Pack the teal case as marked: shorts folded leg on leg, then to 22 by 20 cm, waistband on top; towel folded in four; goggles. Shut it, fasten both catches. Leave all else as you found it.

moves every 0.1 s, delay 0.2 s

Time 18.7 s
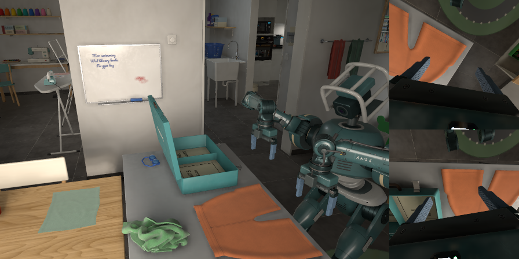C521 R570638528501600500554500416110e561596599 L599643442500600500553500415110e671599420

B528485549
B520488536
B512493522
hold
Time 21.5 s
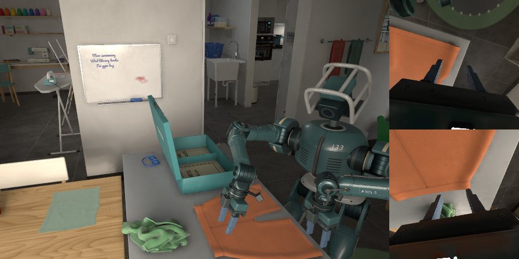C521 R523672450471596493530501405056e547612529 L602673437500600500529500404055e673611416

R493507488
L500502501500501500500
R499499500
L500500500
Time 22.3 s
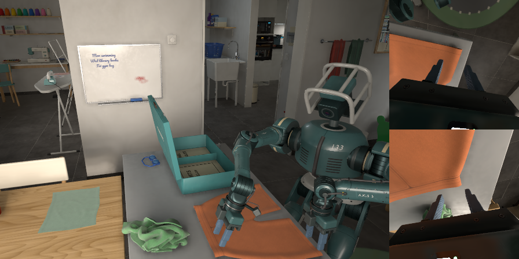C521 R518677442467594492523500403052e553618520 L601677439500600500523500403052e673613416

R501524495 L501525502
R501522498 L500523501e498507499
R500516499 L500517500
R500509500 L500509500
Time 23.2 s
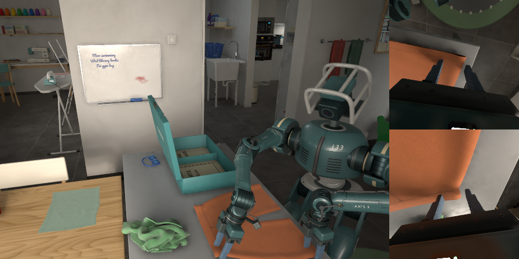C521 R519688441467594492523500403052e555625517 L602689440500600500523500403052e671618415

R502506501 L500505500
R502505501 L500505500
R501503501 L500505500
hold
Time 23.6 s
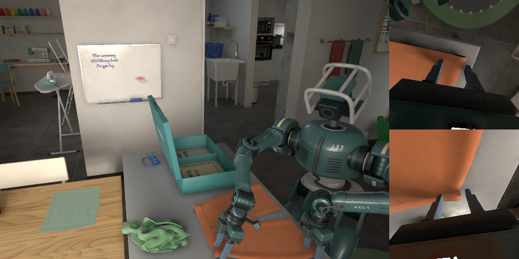C521 R519690441467594492523500403052e554625517 L602690440500600500523500403051e671619415

R500502500
hold
R500502500500500500495 L500505500500500500495
R500502501501500500500 L500505501501500500500
R499503503503500501490 L500505503503500500489
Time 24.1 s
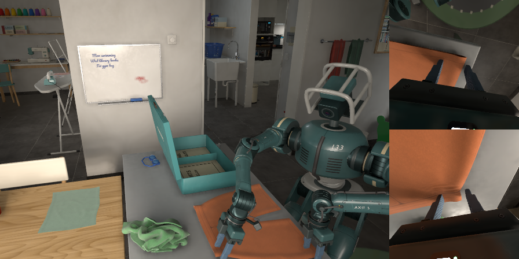C521 R520690441466594492523500403050e554625517 L602690440499600501523501403051e671619415

R499503503504500501500 L500504502503500500500
R499503502503500500494 L500504502502500500495
R499503503 L500504503
R499502503501500500495 L500504503500500500494
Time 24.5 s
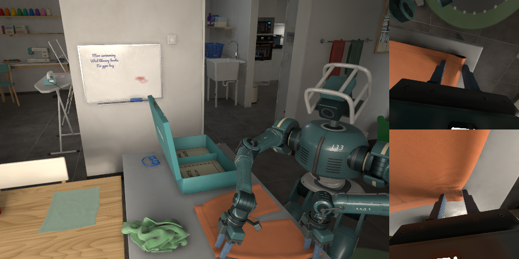C521 R519690442465594496523504403036e555625516 L601690441498600505523505403036e672620415

R499502504 L500503504
R499502504500500500494 L500503503500500499494
R499502504 L499503504
R499502504500500500494 L499503504500500499494
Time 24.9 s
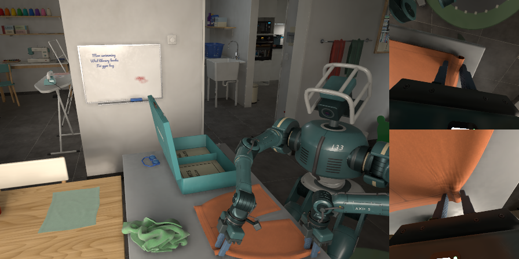C521 R519690444465594497523506403023e554625517 L601690443498600505523506403023e671620415

R498502504 L500503505
R498502504500500499494 L500503504499500500494
R499502504 L500503503
R499502502 L500503502500500499500
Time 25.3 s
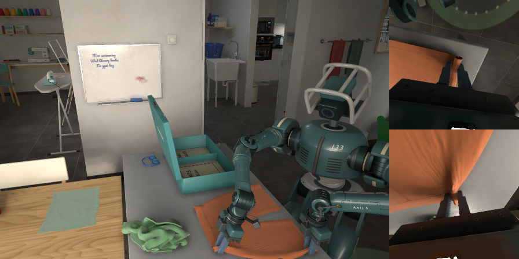C521 R519690445465594497523505403013e553624519 L601690444498600505523506403013e670620415

R499502501
hold
R499502501
R499502501500500500496 L501503500500500500497
hold
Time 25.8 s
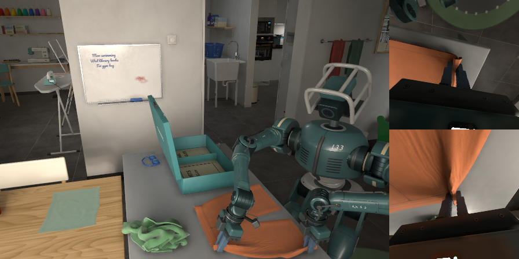C521 R519690446466594497523505403012e552624520 L600690445498600505523505403011e670620415

L501503500
L501503500500500499497
hold
L501504499500500499503
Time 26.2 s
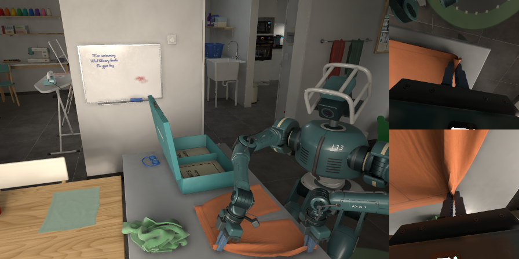C521 R519690446466594496523505403007e551623520 L600690445498600505523505403008e670620415

hold
hold
hold
R500501500 L500500500500500500500
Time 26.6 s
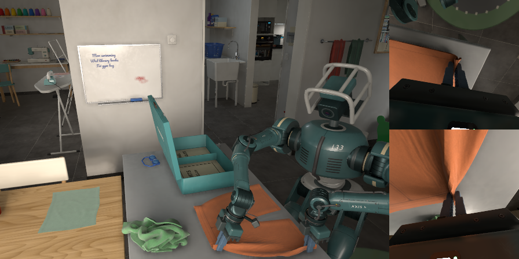C521 R519690446466594496523505403007e551623520 L600690445498600505523505403006e669620415

hold
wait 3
R500497500499500500500 L500495500499500499495
R500493500497500499500 L500489502497500499500
R499490501496500499500 L499484504497500499500
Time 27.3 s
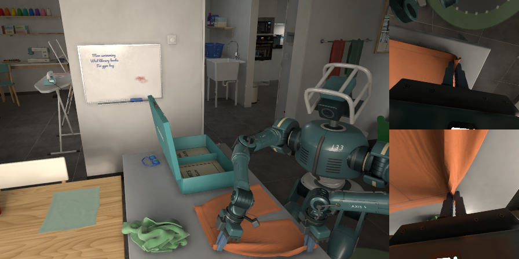C521 R519690446466594497523505403007e551623520 L600690445498600505523505403006e670620415

R499489502497500499500 L499482505497500499500
R499489502498500500500 L498478506
R499489502 L498476509
R500490502 L497473512
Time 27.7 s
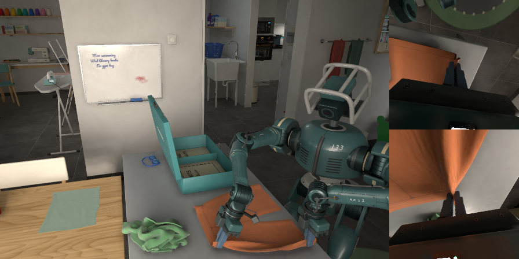C521 R519687446467594493524501403007e549621523 L600684446500600501523501403003e668616416

R499490502 L496472515
R499490503 L495473517e491481508
R499491503 L495475518e490483508
R499493503 L495477518
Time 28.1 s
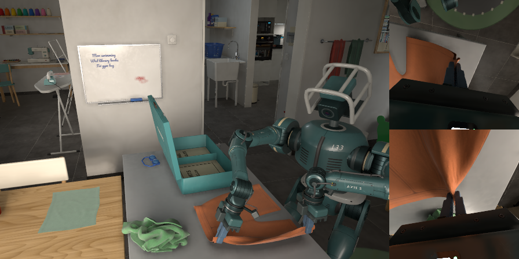C521 R518682447467594492523500403007e548618525 L599673451500600500523500403003e666611418

R499494502 L495480518
R499494502 L495484516
R499494502 L496486515
R499496502 L497489514
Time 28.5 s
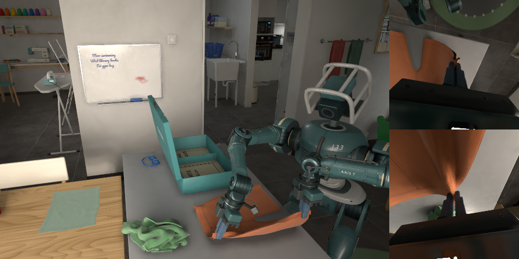C521 R518679448467594492523500403007e547616526 L597663459500600500523500403003e662605421

R500497501 L497491512
L498495507
hold
hold
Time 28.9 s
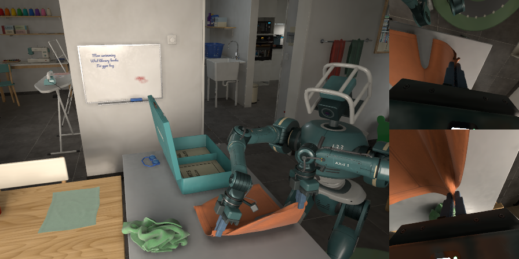C521 R518677449467594492523500403007e547615527 L595658465500600500523500403003e658602423

L500500500
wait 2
B498497500
B495491500
R499500501 B491484500
B488478500
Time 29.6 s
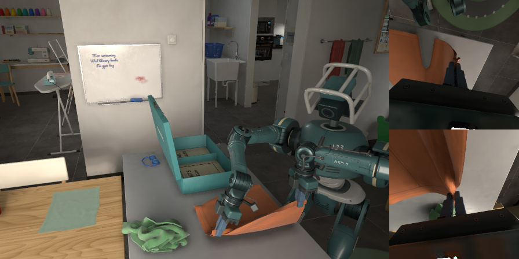C521 R518677450467594492523500403007e547615529 L595658466500600501523501403003e657602425

B485473500
B482469500
B481466500
B480465500
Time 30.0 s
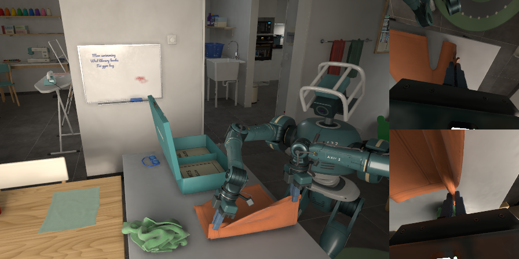C521 R515677461467594492523500403007e544615541 L592658477500600501523501403003e654602437

B480464500
B480465500
B481467500
B483471500
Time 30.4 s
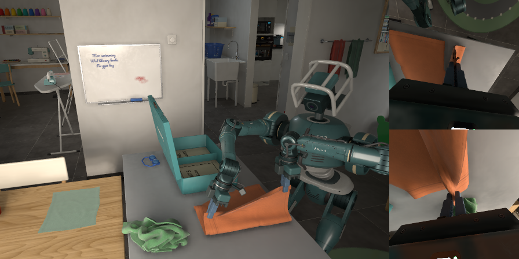C521 R510677478467594492523500403007e539615558 L588658494500600500523500403003e650602454

B486475500
B489480500
B492486500
B496493500
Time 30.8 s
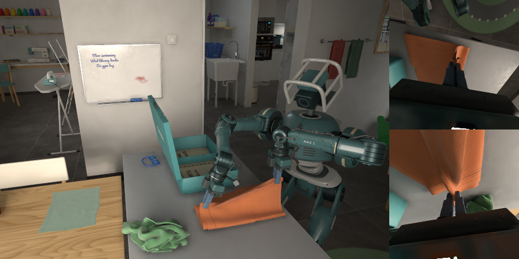C521 R507677491467594492523500403007e536615570 L584658507500600500523500403003e647602467

hold
hold
hold
hold
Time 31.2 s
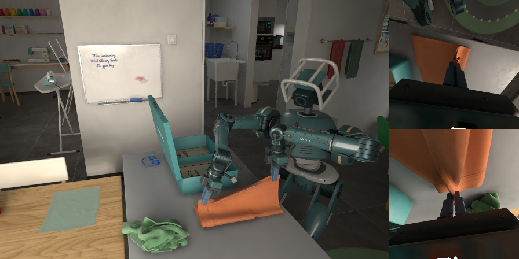C521 R506677494467594492523500403007e536615572 L584658510500600500523500403003e647602469

hold
hold
R500501500498500500500 L499502505498500500500
R500501501497500499500 L497505511497500499500
R499502502496500499500 L495507515496500499500
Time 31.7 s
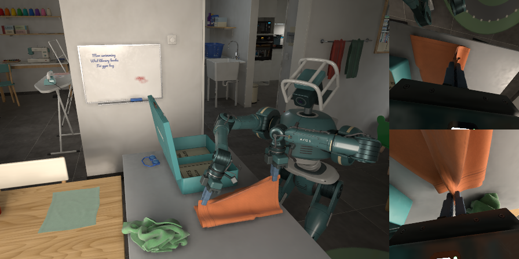C521 R506677494467594492523500403007e536615572 L584658510500600500523500403003e647602469

R500502501495500499500 L495508516495500499500
R500503501495500498500 L495510518494500499500
R499503502494500498500 L495512520494500499500
R499505503494500498500 L494514521494500499500
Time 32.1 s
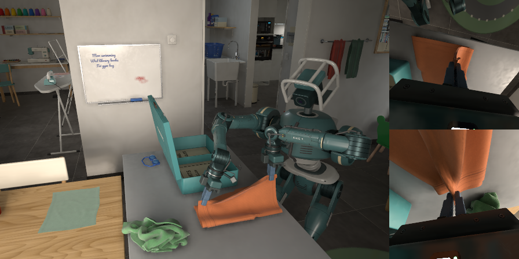C521 R506678495468594486523493403007e533615576 L582661516502600494523493403003e640601472

R499505502494500498500 L494516522493500498500
R499505502493500498500 L494519523493500498500
R498505503493500499500 L494521522493500499500
R499505503493500499500 L494522521493500499500e475502525
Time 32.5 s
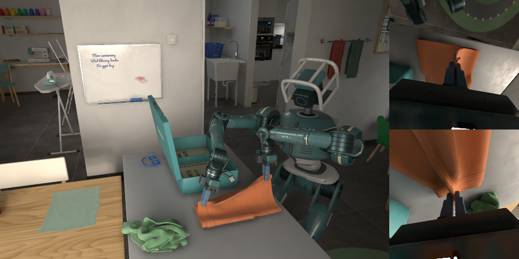C521 R506680495471593477523484404007e530616581 L580667526504599484523484404003e630600479

R500506503493500498500 L495522520493500499500e476503526
R499506503494500498500 L495520518494500499500e478505525
R499506503494500498500 L496519516494500498500
R499505503494500498500 L496517513494500498500
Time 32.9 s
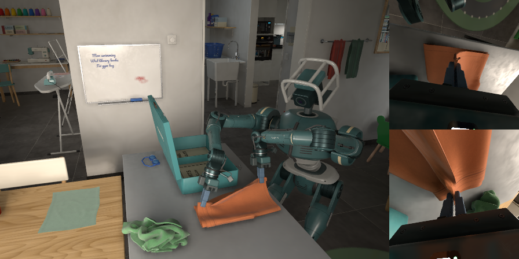C521 R505682497473591468522474406007e527617587 L577677534506596474522474406003e619602490

R499505503494500499500 L497516511494500499500
R500504502495500499500 L498513510495500499500
R500504502496500499500 L498511508496500499500
L499507505
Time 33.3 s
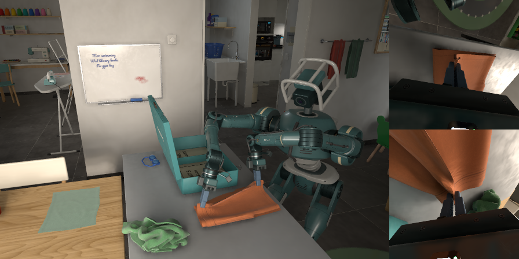C521 R505684498474588460522465409007e524619592 L576684540508594466522465409003e611605499

hold
hold
hold
R499500501 L500500502500500500510
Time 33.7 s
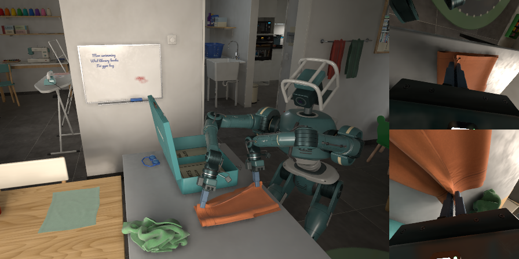C521 R505685498475587458522463410007e523620594 L575686542508593464522463410003e609607503

R499500502501500500506 L499499503501500500509
R499500503 L499499503
R499499504502500501510 L499499503502500500507
R499499505502500501500 L499499504502500500500
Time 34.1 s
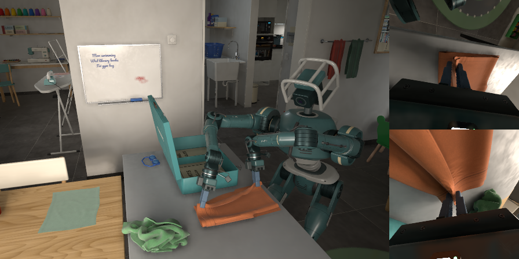C521 R505685499475588459522464409013e523620595 L575686542508593465522464409012e609607503

R499499504502500501508 L499499504502500501511
R499499504503500500500 L499499504502500501500
R499498505503500501511 L499498504503500501511
R499498505503500501500 L499498505503500501500
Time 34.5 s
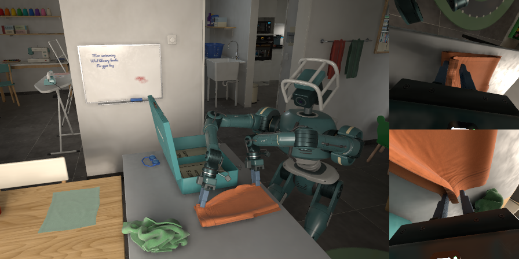C521 R504684501474589462522467408027e523619595 L575685544508594467522467408028e609607503

R498499506503500501510 L499498506504500501510
R498498507505500501500 L498498508505500501500
R497497511507500501504 L497497511507500501504
R496494518511500503500 L495495519511500502500
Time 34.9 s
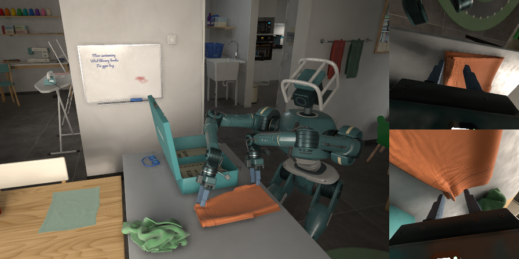C521 R504684503473590465522471407046e523618595 L574685546506596472522471407046e609607502

R495490524514500503500 L494491524514500503500
R498482518513500502500 L496482519512500503500
R501474508510500500500 L500474509509500502500e509490490
R505471502507500498500 L501472503506500502500
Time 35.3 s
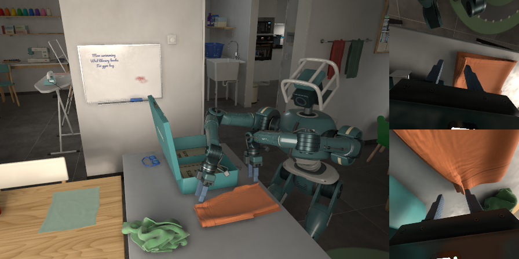C521 R502680511470593481523487404050e524615595 L572681554503599488523487403050e610609500

R506472501505500497500 L502473500504500501500
R507475500504500497500 L503475497503500500500
R509478499503500497506 L503477493502500501506
R511480497503500497500 L504479489502500500500
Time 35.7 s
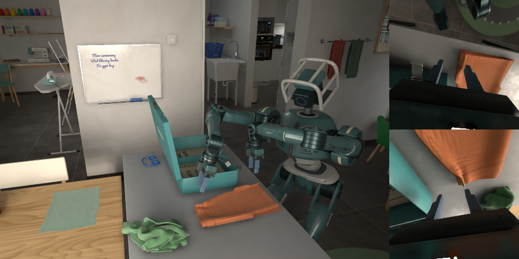C521 R504667512473596490523497403050e527608592 L573668555501600497523496403050e614604495

R511481496503500496507 L504481487502500500505
R511484495502500496500 L505483485
R512486494502500496505 L505484484501500500505
R512487494502500496500 L505486483
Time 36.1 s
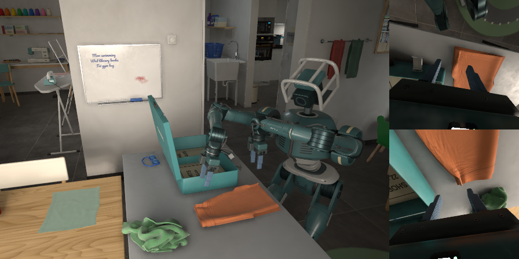C521 R509660511478597494523499403061e529606589 L574661551500600499523499403061e618602491

R512488494502500496504 L505487482500500500504
R511489494501500496500 L505488482
R511491494501500496500 L505489483500500500500
R507495496 L504494489
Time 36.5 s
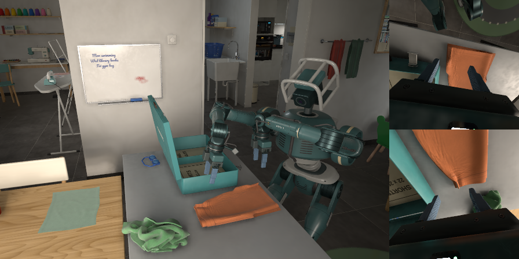C521 R514655508484599496523500403070e531604585 L576655543500600500523500403069e623600486

hold
hold
hold
R502500502500502500500 L499500492500505500500e505499496
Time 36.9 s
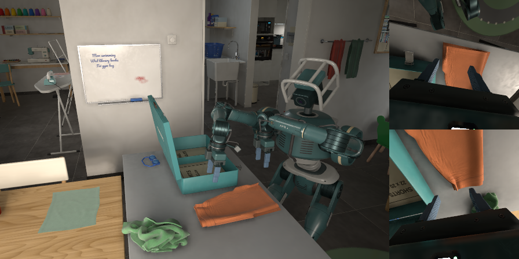C521 R516653507487599497523500403070e533603583 L578653539500600500523500403069e627600483

R503499505500504499500 L498500483501510501500
R504499506499505498500 L498501479501512501500
R504499506499505498500e498495507 L498502478500512501500
R505499507499506498500 L498501478500513501500
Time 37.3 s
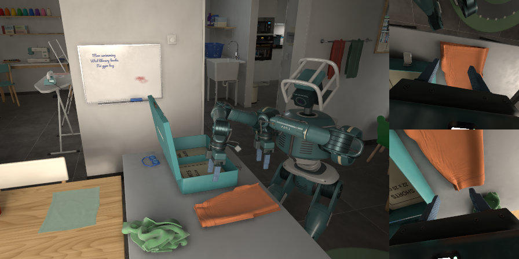C521 R517652508487599497519500402070e532603584 L577653535499600501514501401069e629600481

R505498508500507498500 L498501477500514501500
R507499509500508498500 L498501475500514501500
R507498510499508497500 L498501474500514501500
R507497512499509497500 L498501474500515501500
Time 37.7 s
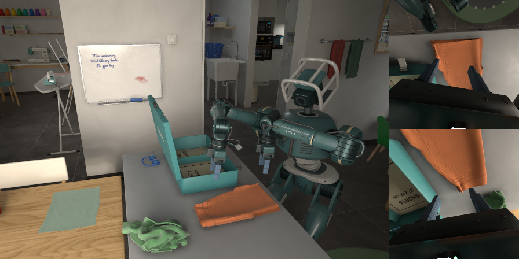C521 R519652511490599497510498401070e531601587 L576654525498600501494501400069e633603476

R508497513499510497500 L497501474500516501500
R509498513499512496500 L497502474501516501500
R510498514499512496500 L498501474501515501500
R511497515499513496500 L498501475500514501500
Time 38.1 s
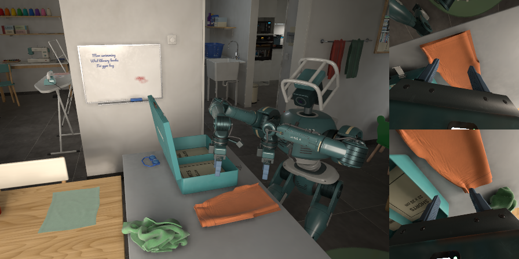C521 R523651517494600497494496400070e529600593 L575654513496600503470501405069e639608470

R511497516499514496500 L498501476500514501500
R511497517499514495500 L498501478500513501500
R512497517499514495500 L498501479500512501495
R512496517499515495500 L498501481500512501500
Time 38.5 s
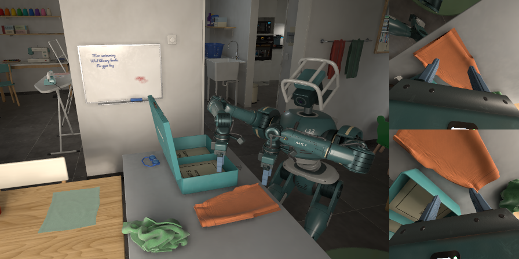C521 R527650523498600496476495403070e528599599 L574655504495600504453501412069e642611467

R512496517499515495500 L499501482500511501500e507500497
R512496517499515495500 L499501483500510501500e507500497
R512497517499515496500 L499500485500509501493
R511497516499514496500e500496520 L499500487500507501500
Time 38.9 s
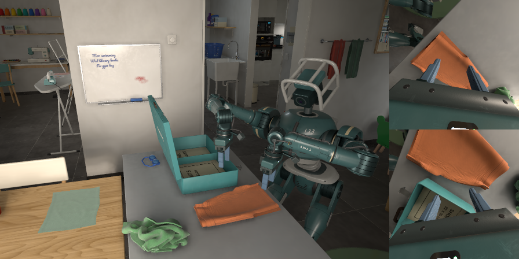C521 R533648531505600493453496412070e526599609 L574655495495600505437501422064e646613465

R510497515499513496500 L499501488500506500500
R510497514499512496500 L499501490500506500500
R509497513499512496500 L499501491500505500494
R509497513499511496500 L499500492500505501500
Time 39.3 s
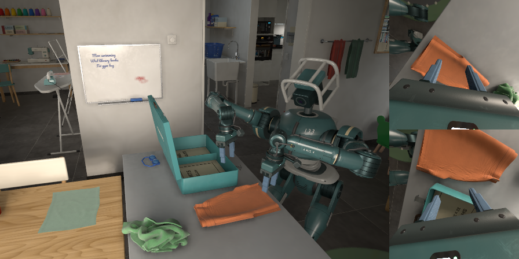C521 R537647536508599490438498422070e526598615 L573655490495600506431500428057e647614465

R508497512499510497500 L499500493500504501500
R505499507499506498500 L500500496
R502500503
hold
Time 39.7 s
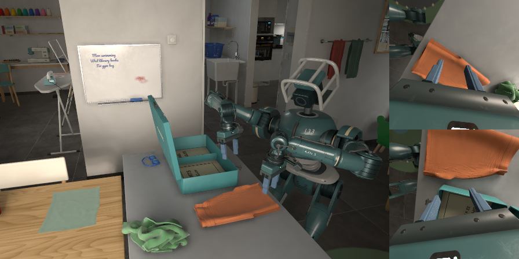C521 R540645542511599487426499432070e526598622 L573655487494600506426500433051e647615464

hold
B500501499
B502504493
R500500499 B506509481
B511516466
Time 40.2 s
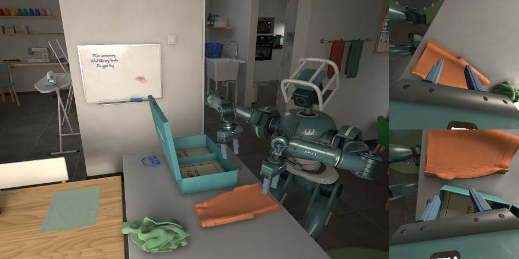C521 R540645542512598487426500433070e526599623 L573655487494600506426500433051e647615464

B516522453
B519527443
R500500500 B522531436
B523533431
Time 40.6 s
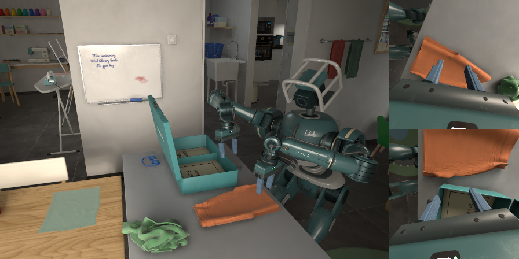C521 R538645544510598486420500439070e531598626 L566655487494600507420500440051e638615457

B524533429
B523532430
B522531435
B519528442
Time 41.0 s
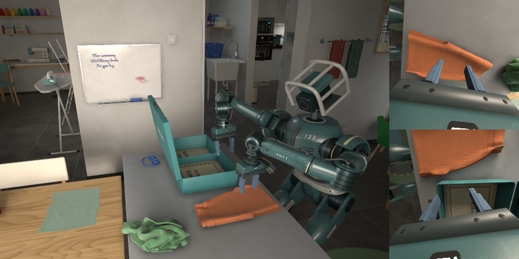C521 R534645549507598484410500456070e543599632 L549655488496600508410500456051e614615445

B516523452
B512516464
B507510477
hold
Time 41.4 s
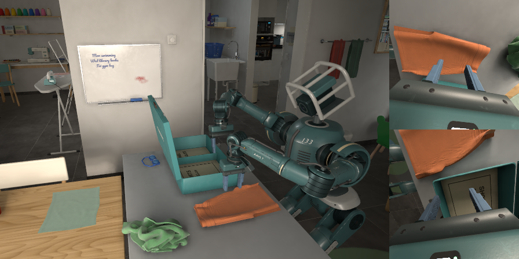C521 R531645555504598483404500473070e554599634 L536655491497600508404500473051e592615438

hold
hold
hold
hold
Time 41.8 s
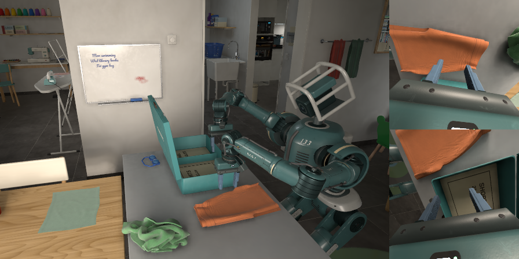C521 R530645557504598483403500477070e557598635 L532655493498600508403500477051e587615437

L493504499501500499500
L485508499502499498500
L477514499503499497500
L473519499504499496500
